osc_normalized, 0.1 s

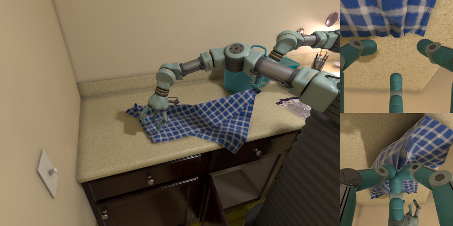R 461 186 189, 4 40 -91, -81 54 20, 0, tips 0 -9 144, 6 6 144, -4 2 143. L 437 724 90, -3 31 -95, -81 -56 -16, 55, tips 0 37 148, 31 -18 148, -29 -17 148. Camera -286 857 674, 77 -23 -59, -28 -96 1

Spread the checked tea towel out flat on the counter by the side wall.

[0.000, 0.000, 0.000, 0.000, 0.000, 0.000, 0.85, 0.000, 0.000, 0.000, 0.000, 0.000, 0.000, 0.000, 0.000, 0.000, -0.003, 0.004, -0.013, 0.006, -0.001, 0.000, -0.10, 0.000, 0.015, -0.002, 0.000, 0.000, 0.000, 0.000, 0.000, 0.000]
